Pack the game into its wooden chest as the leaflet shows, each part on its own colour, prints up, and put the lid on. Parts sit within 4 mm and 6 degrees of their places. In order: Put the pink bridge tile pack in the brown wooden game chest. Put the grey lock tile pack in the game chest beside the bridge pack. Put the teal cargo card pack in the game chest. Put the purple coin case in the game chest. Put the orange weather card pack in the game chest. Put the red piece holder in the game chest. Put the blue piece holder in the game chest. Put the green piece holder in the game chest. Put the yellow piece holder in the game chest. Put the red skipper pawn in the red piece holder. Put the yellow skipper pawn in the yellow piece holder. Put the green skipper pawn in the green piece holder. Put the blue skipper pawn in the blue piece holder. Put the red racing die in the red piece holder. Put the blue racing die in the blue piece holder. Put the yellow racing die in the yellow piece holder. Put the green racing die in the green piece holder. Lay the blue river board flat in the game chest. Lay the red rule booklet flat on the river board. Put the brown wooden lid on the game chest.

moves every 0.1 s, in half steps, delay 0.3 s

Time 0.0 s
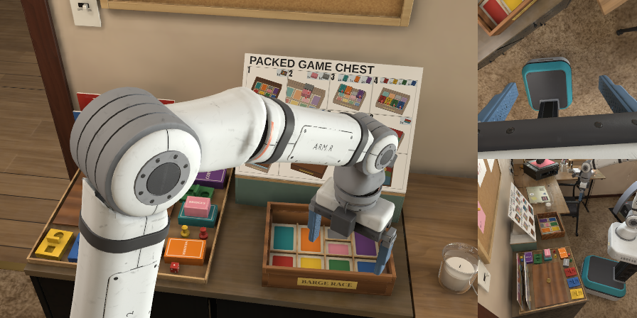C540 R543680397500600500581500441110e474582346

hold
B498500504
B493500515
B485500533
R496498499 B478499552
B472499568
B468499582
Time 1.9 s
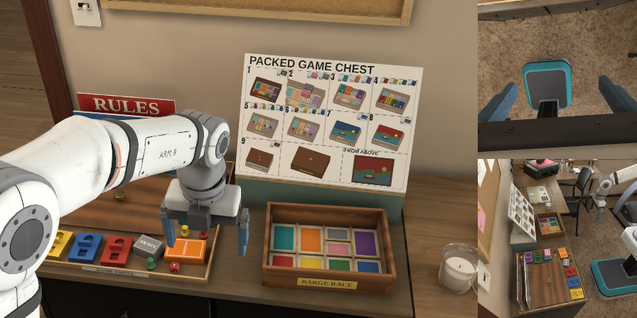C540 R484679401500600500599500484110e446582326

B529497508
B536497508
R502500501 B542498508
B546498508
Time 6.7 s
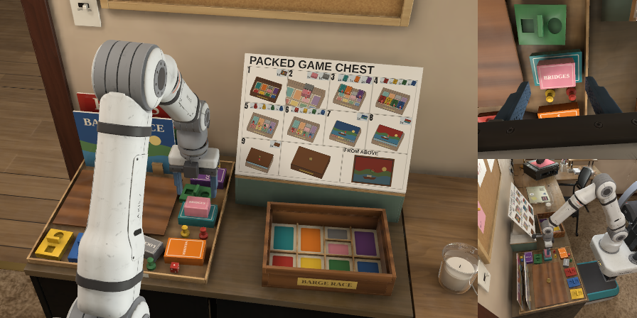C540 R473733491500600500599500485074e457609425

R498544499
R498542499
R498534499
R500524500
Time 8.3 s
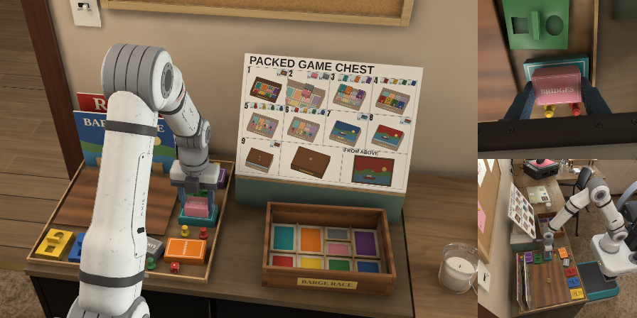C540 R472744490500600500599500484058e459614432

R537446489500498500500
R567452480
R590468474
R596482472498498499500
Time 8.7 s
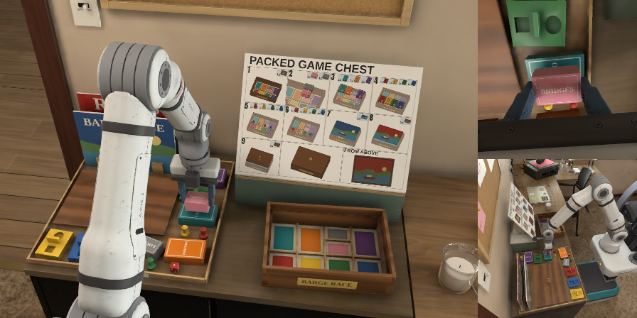C540 R474738490500600500599500484058e459612429

R601492470
R603494470
R602494469501498498500
R601496470
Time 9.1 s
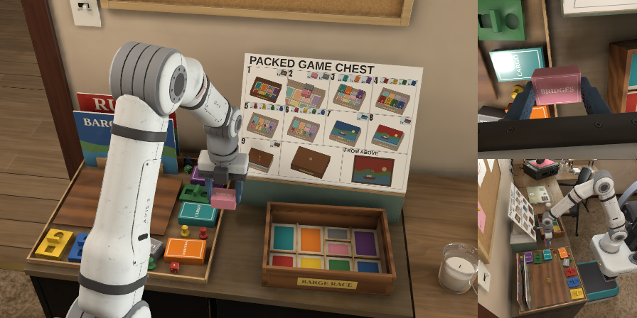C540 R492732484500600500599500486058e465609422

R601496470
R602496471498498499500
R602494471
R601494470
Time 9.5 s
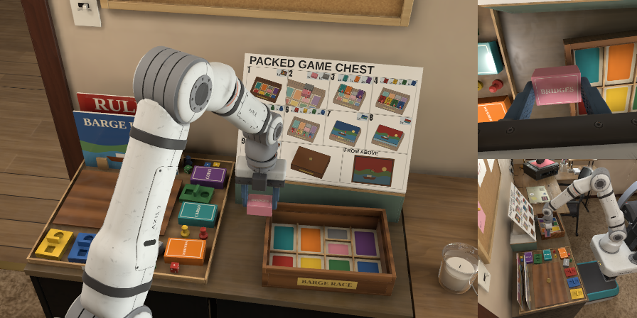C540 R513731477500600500599500487058e474610419

R602496469500498500500
R601496470
R596500472
R588504476
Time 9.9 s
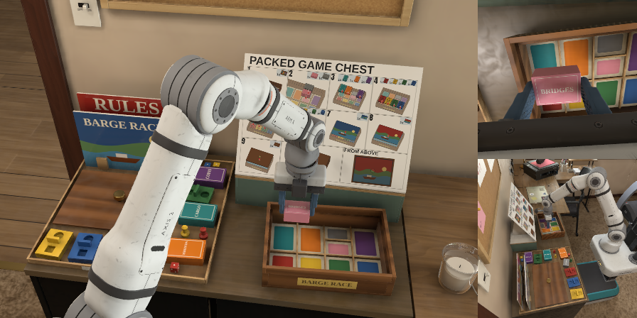C540 R535730471500600500599500488058e484613417

R566512481500498497500
R541518487
R518512494
R504504498500500500500
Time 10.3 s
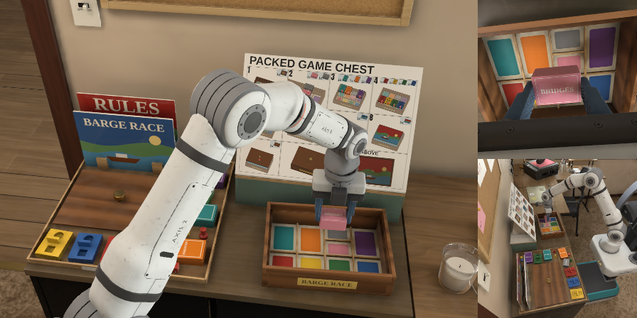C540 R554731465499600500599501489058e495618415

hold
hold
R500522500
R502546501
R502562501
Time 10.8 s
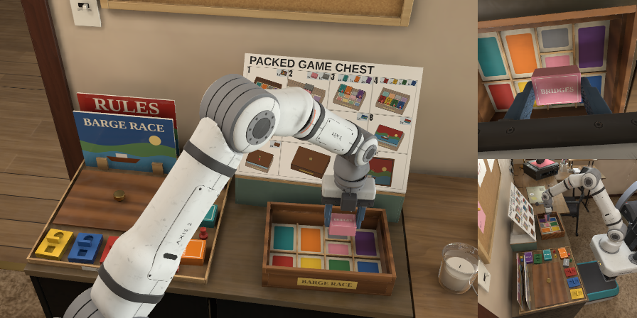C540 R558733463500600500599500489058e498620415

R500562503
R500550500
R500536500
R498526499
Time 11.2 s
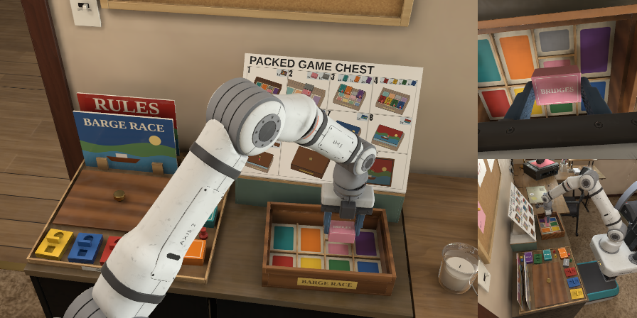C540 R558741464500600500599500489058e501624418

R498520499
R500512500
hold
hold
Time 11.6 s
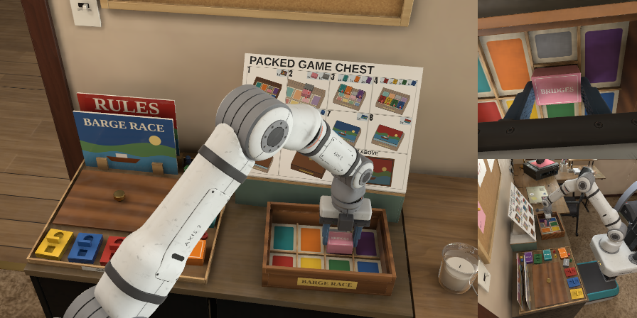C540 R558750464500600500599500489058e504628420

R500502500500500500510
R500502500500500500508
hold
hold
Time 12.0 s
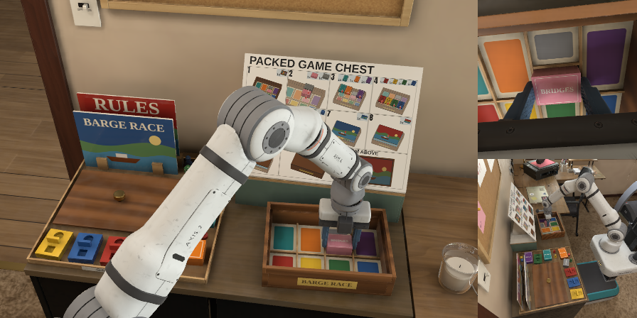C540 R558751464500600500599500489058e505629421

R500484500
R500458500500498500500
R492442497500488500500
R479444494500474500500
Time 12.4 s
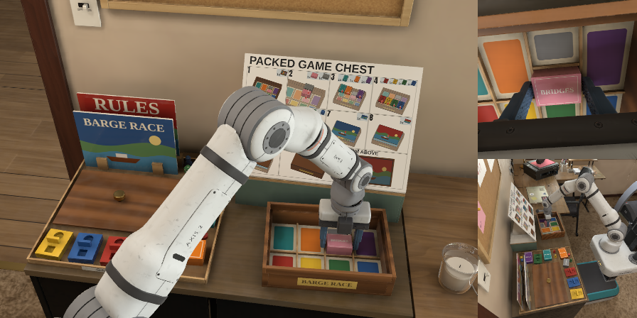C540 R558751464500600500599500489066e505629421

R465460490500464500500
R454472487500462500500
R447482483500462500500
R445488482500462500500
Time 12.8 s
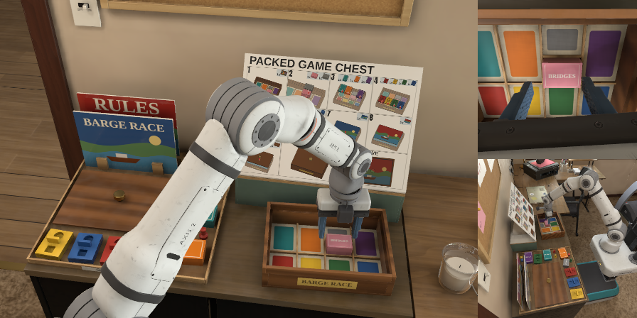C540 R555740463500600500600500502066e500623418

R442492482500462500500
R444496484499462502500
R442496482499462502500
R444498484500462500500
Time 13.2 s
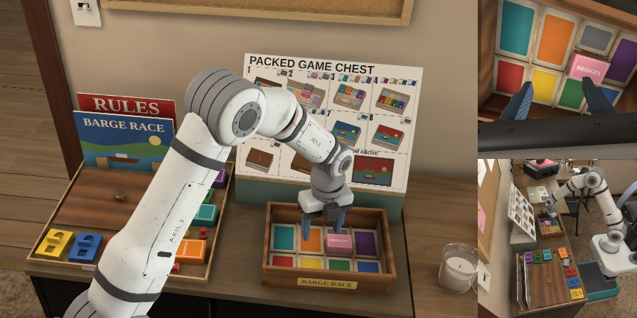C540 R544737460500600500595500530066e493616414

R442496482500462500500
R444498481500462500500
R444498484500460500500
R444498484500462500500
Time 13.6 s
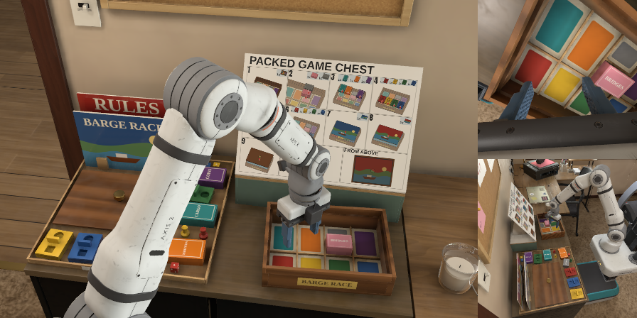C540 R532736456500600500583500555066e486611412

R444496484499462502500
R443496485499462502500
R442498487500462500500
R440498488500462500500
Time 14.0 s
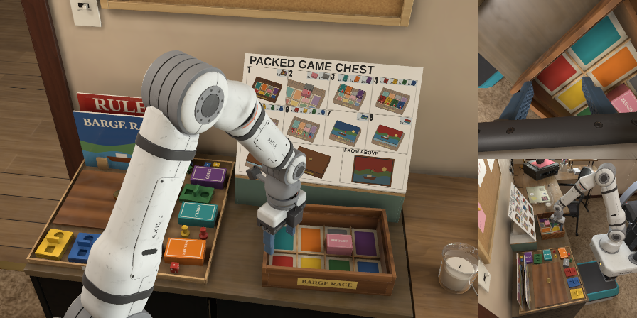C540 R520736453501600500565500576066e479607409

R442498490500462500500
R442498492499462502500
R443498495499462502500
R441498497500462500500
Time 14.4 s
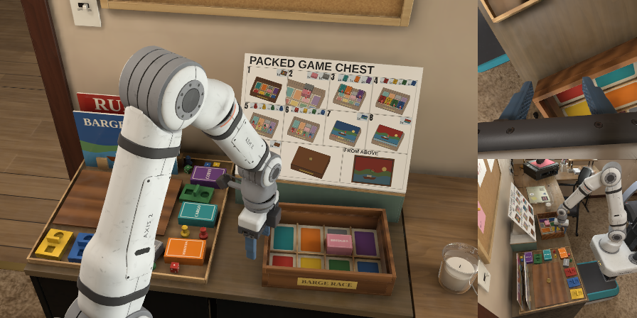C540 R508735451501600500541500591066e473603406

R442498500502462501500
R440498501502462501500
R441498504499462502500
R441498507500462500500
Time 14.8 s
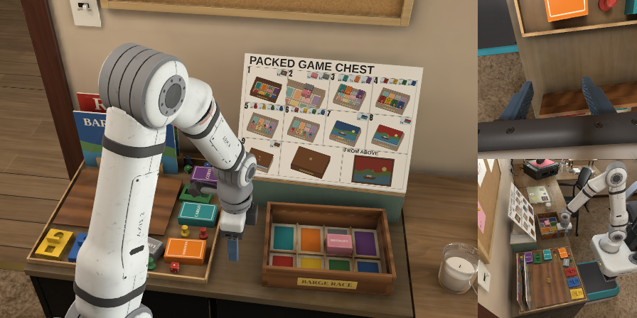C540 R495735450501600500514500599066e466601404

R443500508500462500500
R441498510500462500500
R443498511499462502500
R443498511500462503500
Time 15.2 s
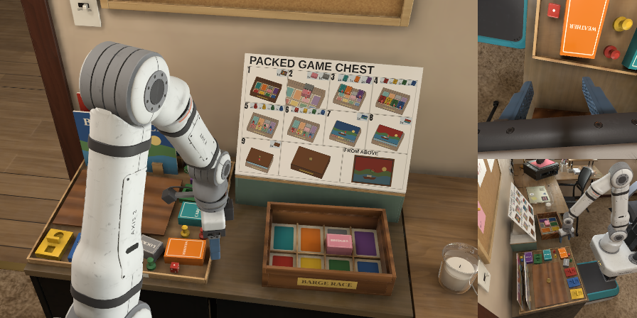C540 R483735451501600500486500599066e461599403

R442500512500462503500
R442498512500460500500
R442498512500460500500
R442498512502462501500
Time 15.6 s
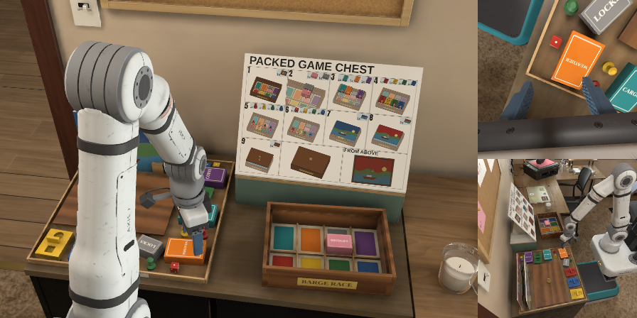C540 R471734454500600500459500591066e456599403

R443500514500462503500
R443502514499462502500
R443504514500462500500
R443506511500462500500
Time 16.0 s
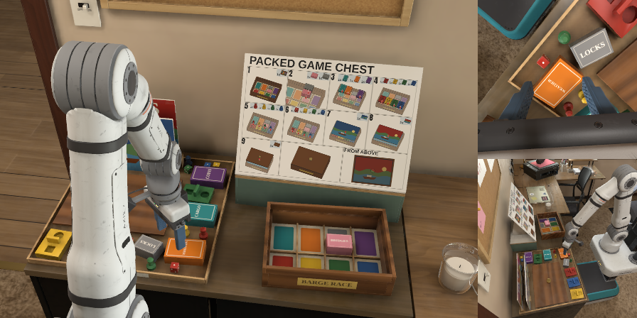C540 R458734457501600500435500576066e451599404

R451510510502466501500
R465516508500474503500
R481516505499482502500
hold
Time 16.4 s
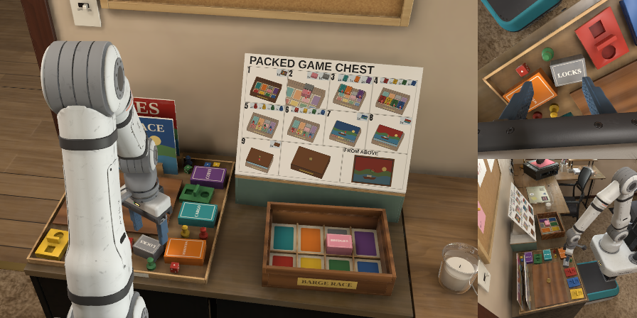C540 R447735459501600500416501555066e446599407

R497502500
hold
hold
R503516500
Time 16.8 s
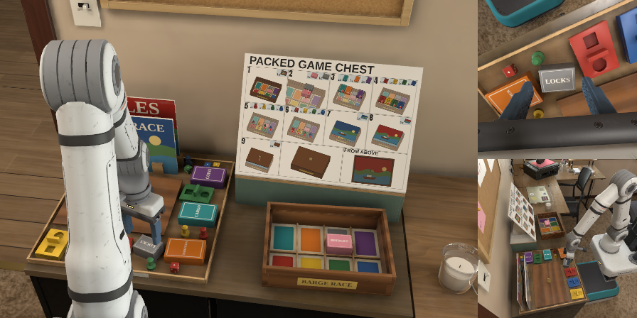C540 R443738460500600499411501546066e444601410

R503532500502500501500
R502542501
R502542501
R501536498500498500500
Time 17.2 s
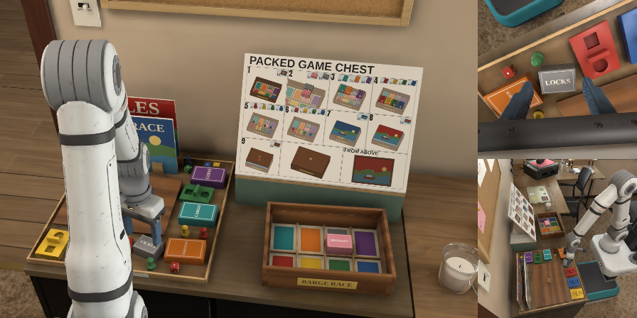C540 R443740460500600499411500546066e444601411

R500526500
R500514500500500500500
hold
hold
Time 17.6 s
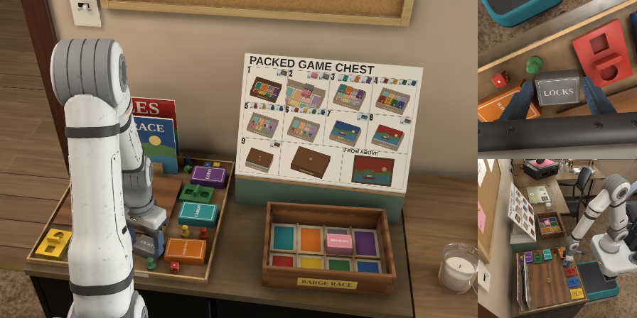C540 R443748460500600500411500545066e444605419

R500498500500500500460
R500498500500500500460
R500500500500500500460
R500500500500500500490
R500496500500500500490
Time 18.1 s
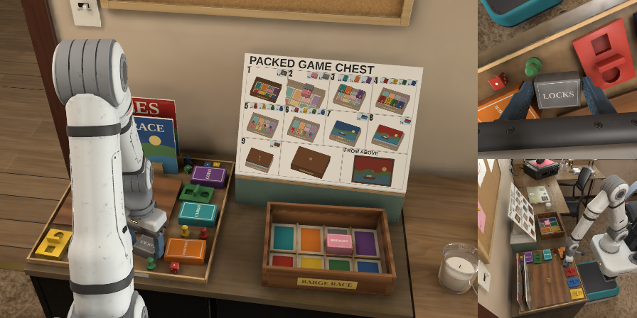C540 R443749460500600500411500545065e444606421

R500474500500500500490
R501450498500502500500
R503432500500510500500
R507430501500520500500
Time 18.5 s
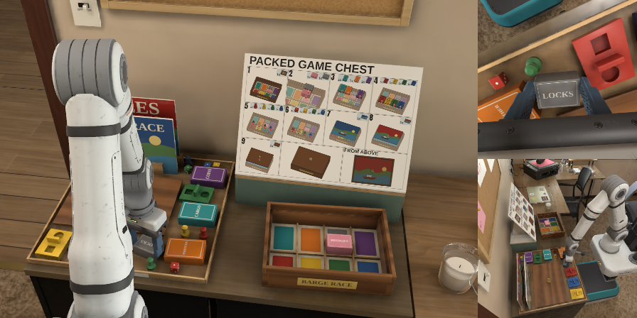C540 R443749461500600500411500545058e444606421

R518436504500530500500
R532448505500536500500
R543462506500538500500
R552474508500538500500
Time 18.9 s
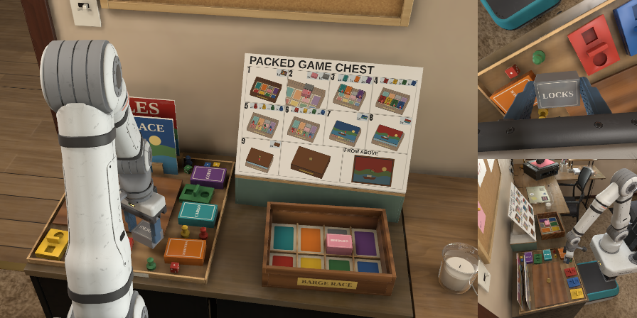C540 R444735461499600500416500554058e445600409

R558484510500538500500
R561492510498538499500
R561498510498538499500
R561500510500536500500
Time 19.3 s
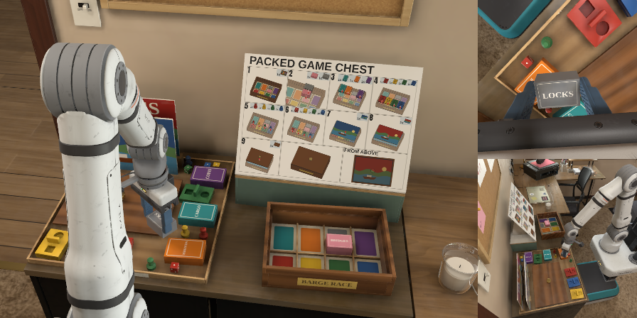C540 R454727462499600501434499575058e448598402

R561502507500536500500
R559500509498538499500
R561500510500538497500
R561500510501538498500
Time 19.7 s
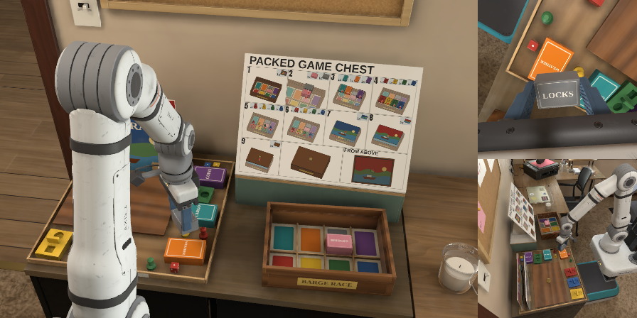C540 R467727464499600500456499590058e452598403

R561502510500538500500
R561502510500538500500
R561500510498536499500
R561500507498536499500
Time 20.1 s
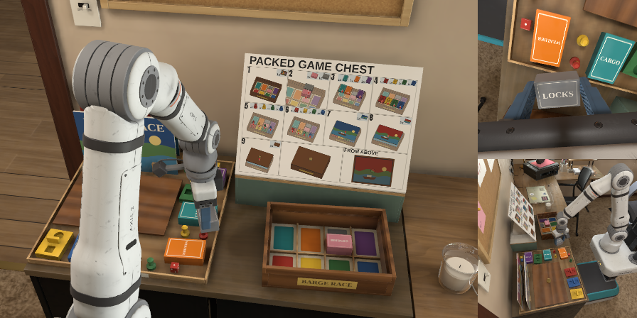C540 R480727465499600500483500599058e457600406

R561500510501538498500
R561500510501538498500
R561500510500538500500
R562500509500538500500
